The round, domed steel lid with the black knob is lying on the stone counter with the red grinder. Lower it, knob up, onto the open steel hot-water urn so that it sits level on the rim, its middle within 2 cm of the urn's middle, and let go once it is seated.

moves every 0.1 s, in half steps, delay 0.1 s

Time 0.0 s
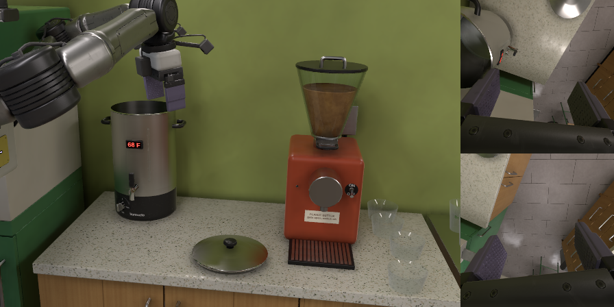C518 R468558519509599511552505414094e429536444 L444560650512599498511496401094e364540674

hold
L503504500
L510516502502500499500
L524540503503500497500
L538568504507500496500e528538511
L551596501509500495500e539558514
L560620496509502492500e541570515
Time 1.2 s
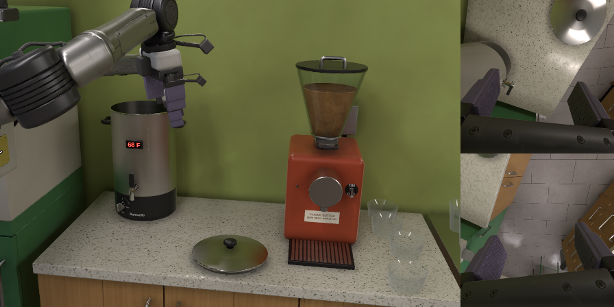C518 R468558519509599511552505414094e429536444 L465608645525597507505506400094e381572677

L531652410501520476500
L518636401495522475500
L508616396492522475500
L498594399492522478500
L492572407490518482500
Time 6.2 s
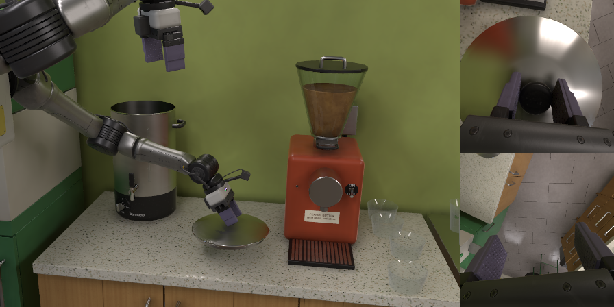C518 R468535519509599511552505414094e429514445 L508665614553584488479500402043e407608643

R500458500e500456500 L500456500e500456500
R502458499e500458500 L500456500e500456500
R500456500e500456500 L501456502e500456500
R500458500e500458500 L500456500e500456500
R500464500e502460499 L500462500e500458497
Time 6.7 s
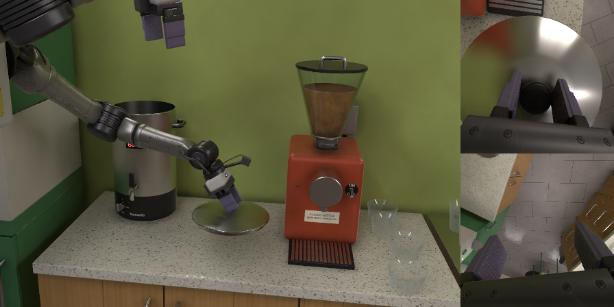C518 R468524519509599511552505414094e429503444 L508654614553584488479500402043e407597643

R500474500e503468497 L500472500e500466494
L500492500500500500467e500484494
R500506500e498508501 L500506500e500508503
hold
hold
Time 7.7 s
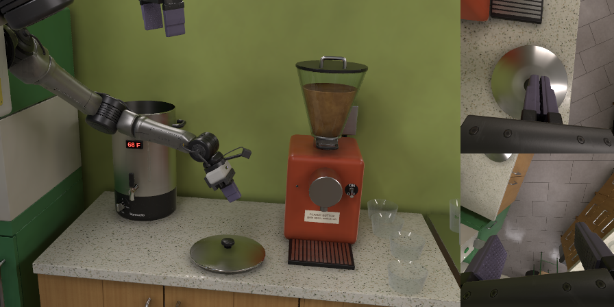C518 R468521519509599511552505414094e429500444 L508650614553584488478500402000e407594643

hold
L497522500500500500540
L494544500500500500540
L490570498500500500540
L492580499501498502540
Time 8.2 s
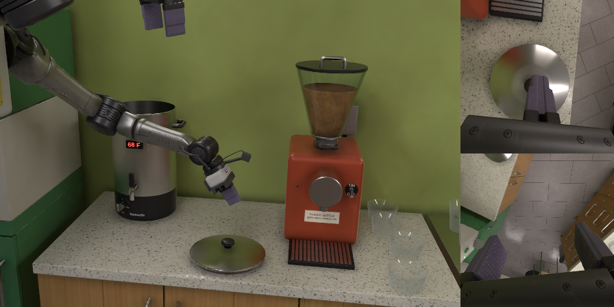C518 R468521519509599511552505414094e429500444 L507656614553584488478500402000e407597640

L492586499501498502540
L494578500500500500540
L496562501500500500540
L498546501500500500540
L500526500500500500540
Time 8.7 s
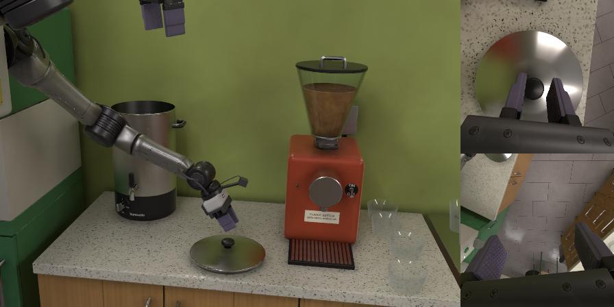C518 R468521519509599511552505414094e429500444 L506675614552584489479500402040e409602631

L500510500500500500540
L500498500502500499540
L500498500
hold
hold
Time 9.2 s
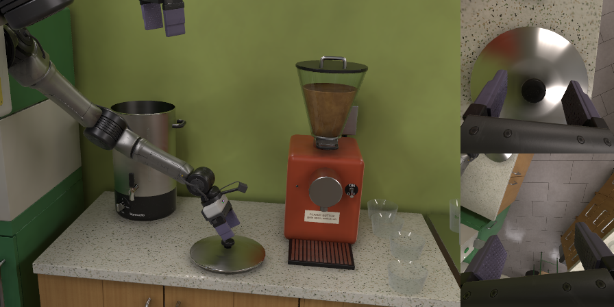C518 R468521519509599511552505414094e429500444 L506677614553584489479500402085e409602631

hold
L500516500500500500482
L500532500500500500467
L499540498
L500536500500500500460
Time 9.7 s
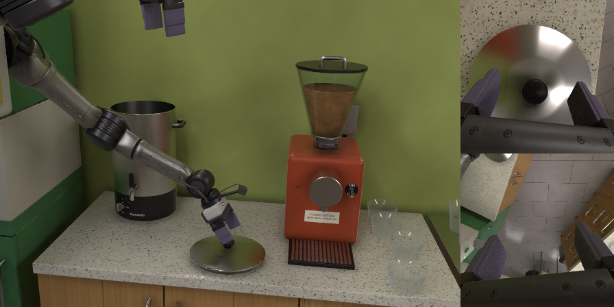C518 R468521519509599511552505414094e429500444 L506682614553584489479500402093e411604627

L501528502500500500460
L500522500500500500460
L500512500500500500460
L500504500500500500460
L500500500500500500460
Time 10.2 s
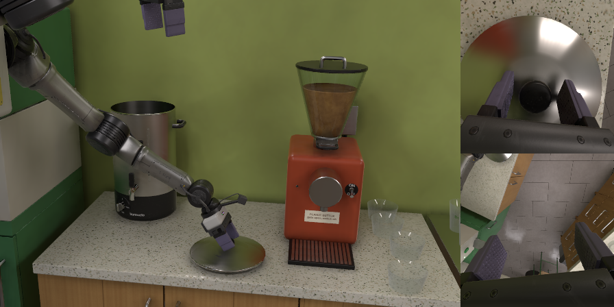C518 R468521519509599511552505414094e429500444 L506687614553584489479500402051e413604623

L500500500500500500460
L500496500500500500490
L500478500500500500490
L500454500500500500490
L500424506
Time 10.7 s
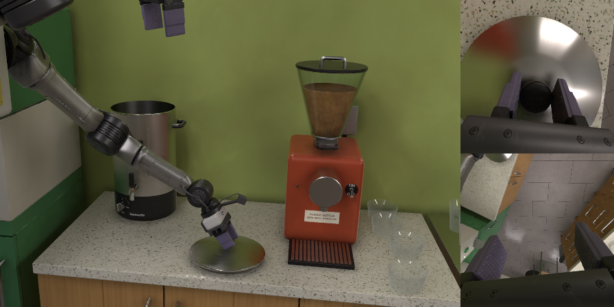C518 R468521519509599511552505414094e429500444 L506685614553584489479500402042e411604627

L497402505
L493390511
L489386515
L484388519
L481388521
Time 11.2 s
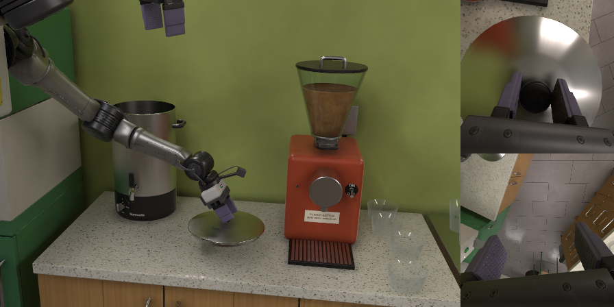C518 R468521519509599511552505414094e429500444 L504660616553584489479500402042e404595644

L480388523
L481386524
L481388524
L481388524
L480388525500494500500
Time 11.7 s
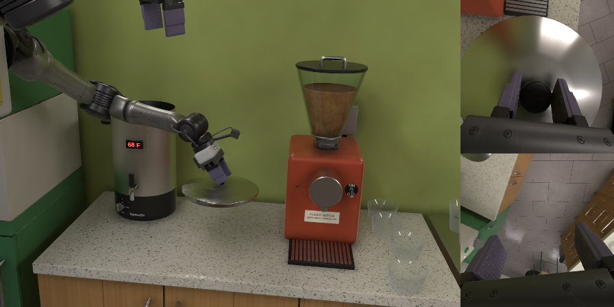C518 R468521519509599511552505414094e429500444 L498632622553584489479500402042e398582658

L481386527500488500500
L479390528498482501500
L476392534498476501500
L470394542500468500500
L462400548500466500500
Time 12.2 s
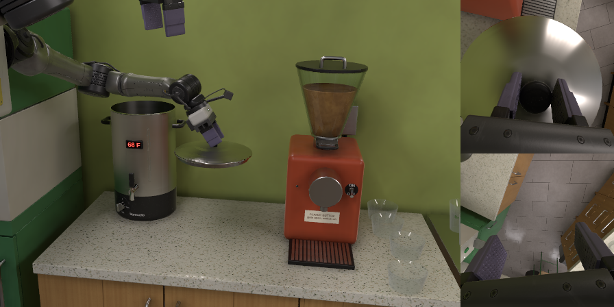C518 R468521519509599511552505414094e429500444 L492605629553585497494500400042e394567668

L454412557500464500500
L448422568500462500500
L440436577500460500500
L436450579500460500500
L433466581500462500500e442314512
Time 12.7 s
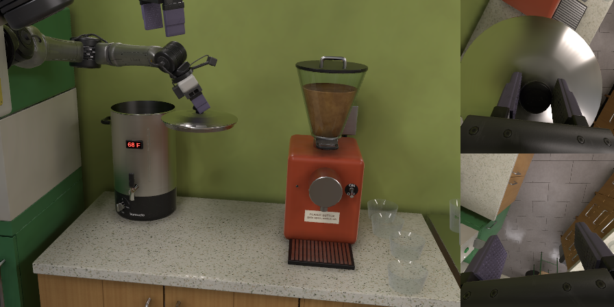C518 R468521519509599511552505414094e429500444 L479585645552585514527500404042e381538677

L431476582500462500500e449326493
L426486589500462500500
L423492589500462500500
L422498590500464500500
L423498589501466502500
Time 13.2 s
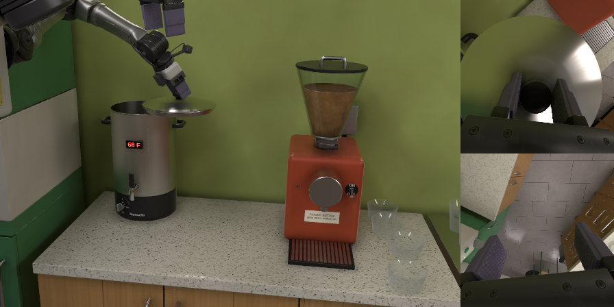C518 R468521519509599511552505414094e429500444 L461581667545584530557499418042e368505674

L427500584501470502500
L433498578501476502500
L444500564500484500500
L459498548500492500500
L477498525
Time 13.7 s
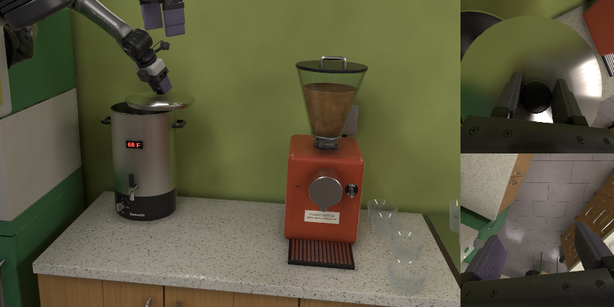C518 R468521519509599511552505414094e429500444 L444581686537584539573500432042e359495670

L492498509
hold
hold
hold
L486498517500488500500
L470498536500476500500
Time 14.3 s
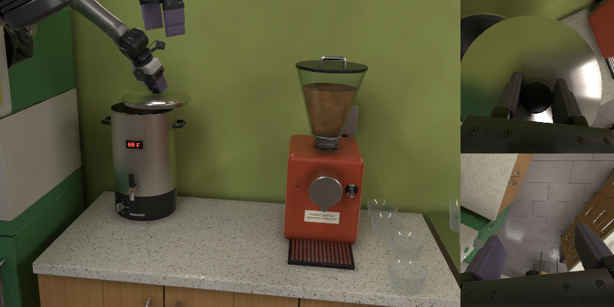C518 R468521519509599511552505414094e429500444 L442581689536584539573500432042e359495670

L461498547502466499500e495488494
L461498547503464500500
L461498547501462502500
L462502545500462500500
L465508543500464500500
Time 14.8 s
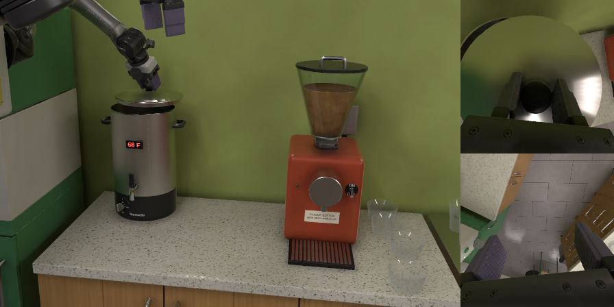C518 R468521519509599511552505414094e429500444 L433581700523584549591501458042e357493669

L469518534500468500500
L478524524500478500500
L488524513500486500500
L495520507
L498516501
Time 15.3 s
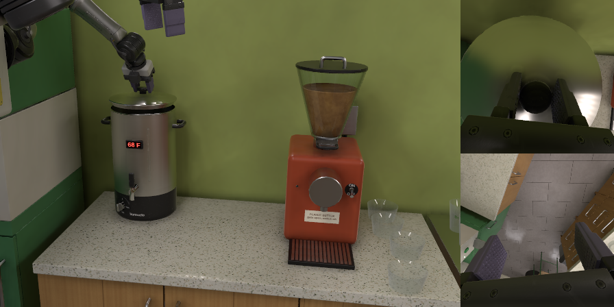C518 R468521519509599511552505414094e429500444 L427587707512584553597500478042e359497671

L502514499
L502512499
L500512500
L500512500
L500512500
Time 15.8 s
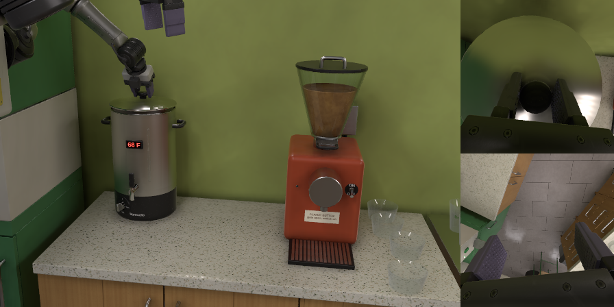C518 R468521519509599511552505414094e429500444 L427591707512584553597500478042e360499672

L500510500
hold
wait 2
L500500500500500500512
hold
hold
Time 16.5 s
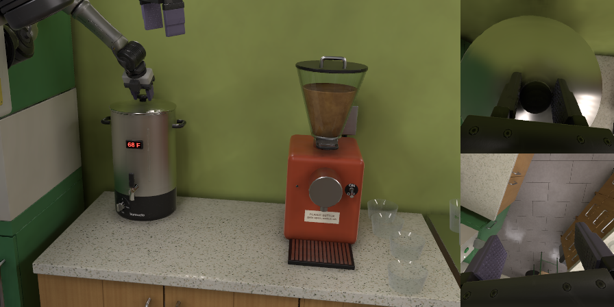C518 R468521519509599511552505414094e429500444 L427593707512584553597500478042e361500672

hold
hold
hold
L499486498500500500540
L499460496
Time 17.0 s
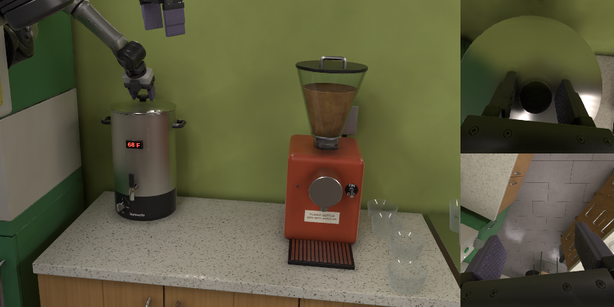C518 R468521519509599511552505414094e429500444 L427592707512584553597500478063e360499672

L494436484
L489424465
L480424446
L474434433
L474450433
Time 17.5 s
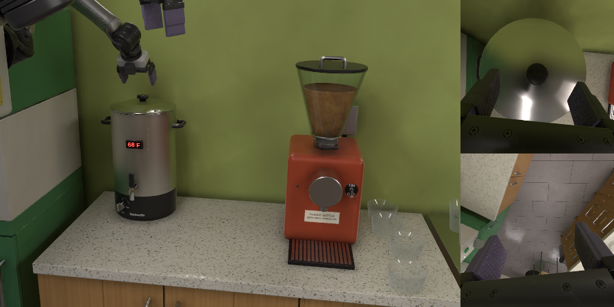C518 R468521519509599511552505414094e429500444 L423574697512584553597500478094e352487665

L478464443e478462471
L486476462
hold
L499498496
hold
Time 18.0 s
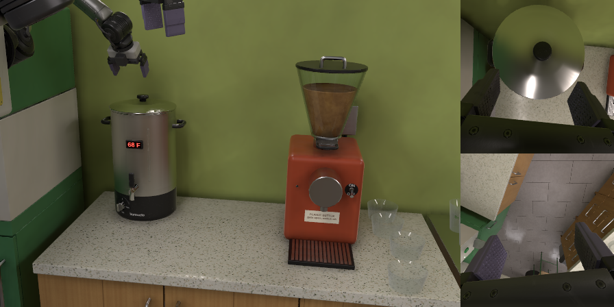C518 R468521519509599511552505414094e429500444 L420569689512584553597500478094e349481661

hold
hold
hold
hold
hold
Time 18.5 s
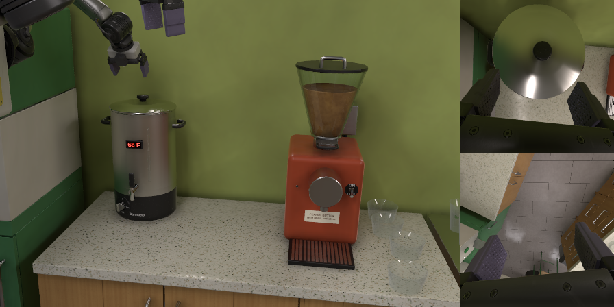C518 R468521519509599511552505414094e429500444 L420569688512584553597500478094e349481661

hold
hold
hold
hold
hold
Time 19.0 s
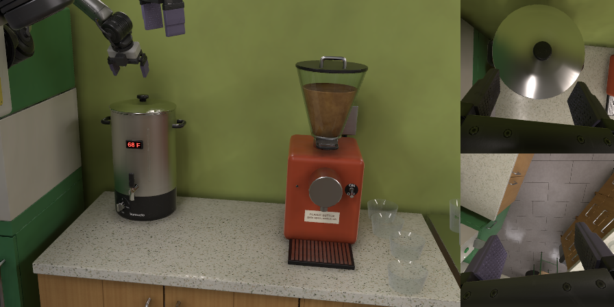C518 R468521519509599511552505414094e429500444 L420569688512584553597500478094e349481661

done
